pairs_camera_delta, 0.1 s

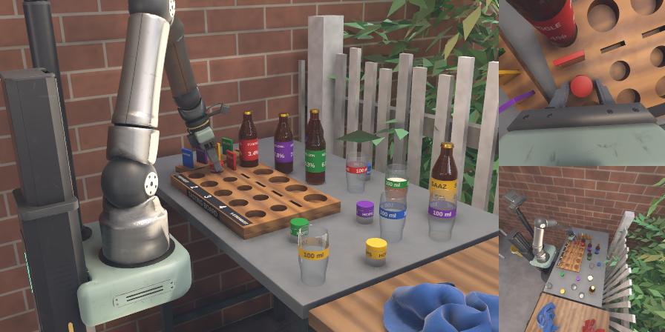R -100 -6 1511, 35 86 37, 26 29 -92, 50. Base. Camera 522, -3 -95 -32

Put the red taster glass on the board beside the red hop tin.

rotation rx=+0.0 ry=+0.0 rz=+0.1
